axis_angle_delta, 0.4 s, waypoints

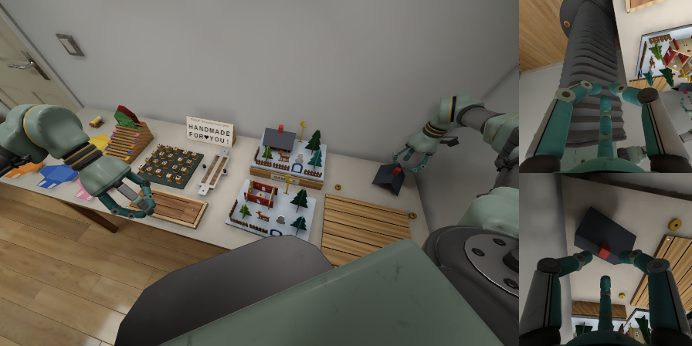R 363 -722 106, 0 0 -100, -55 84 0, 44, tips 0 -30 146, 26 15 147, -26 15 147. L 398 157 244, -43 -36 -83, 86 -44 -25, 14, tips 0 15 147, 13 -7 146, -13 -7 147. Base. Head -20 52. Camera 96 -28 671, 58 -21 -79, -34 -94 0

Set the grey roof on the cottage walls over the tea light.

right position: 0.3 -0.2 -3.1; rotation: 0.87 -0.31 -0.39 0.6; thumb: 0.0 0.1 0.0; index: -0.1 -0.1 0.0; middle: 0.1 -0.1 0.0
left position: 0.0 0.0 0.0; thumb: 0.0 0.1 0.0; index: 0.0 0.0 0.0; middle: 0.0 0.0 0.0
base: 0.0 0.0 0.0
